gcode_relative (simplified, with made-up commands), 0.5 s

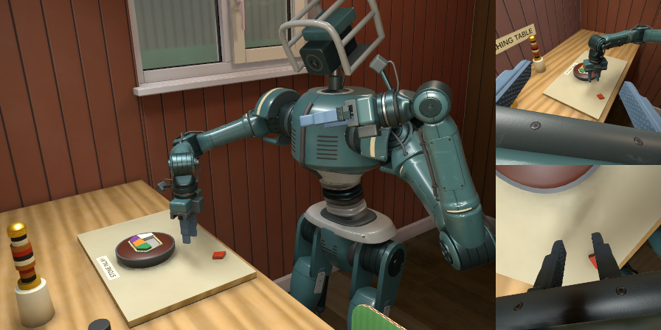R 443 -159 92, 0 0 -100, -82 -58 0, 33. L 345 243 454, 41 -89 -22, -90 -36 -24, 110. Base. Camera 962 839 649, -56 -77 -31, -79 61 -6

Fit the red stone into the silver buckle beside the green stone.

T1 G91 G1 X-54.7 Y41.7 Z-30.1 A-0.3 B-0.1 C16.1 S33.4
